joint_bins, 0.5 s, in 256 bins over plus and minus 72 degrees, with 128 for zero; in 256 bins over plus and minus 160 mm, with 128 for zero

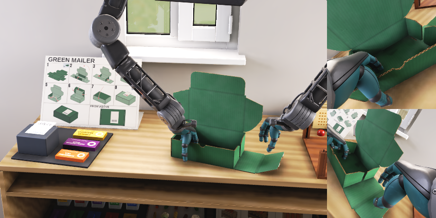R joints -37 60 -73 92 -112 -53 146, -63 -262 105, 11 22 -97, 86 46 20, 40, tips 15 19 125, 24 75 126, 6 73 125, -10 40 66. L joints -41 13 -59 72 -90 -46 119, -67 14 20, -4 -11 -99, -100 8 3, 73, tips 14 -2 124, 24 -91 126, 6 -90 125, -10 -40 66. Torso joints 695. Base. Camera -1631 -410 867, 88 30 -38, 32 -95 1

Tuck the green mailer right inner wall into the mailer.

138 130 122 113 101 125 129 35 128 137 126 127 125 127 128 122 127 128 128 127 128 128 128 128 128 128 128 212 128 128 128 128 128 128 128 127 127 128 128 128 128 128 128 128
